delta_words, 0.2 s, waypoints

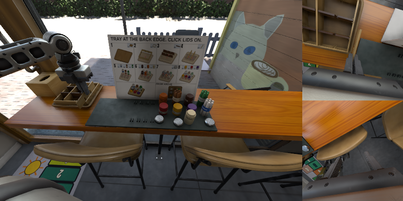R 510 221 159, 0 100 0, 96 0 -30, 70. L -301 314 396, 1 100 3, 100 -1 -4, 4. Base. Head 17 43. Camera 406, 0 68 73, 100 0 0

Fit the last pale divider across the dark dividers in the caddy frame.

R right 0 L left 36 away 41 tipaway 1 close 4 B500500500 E499500
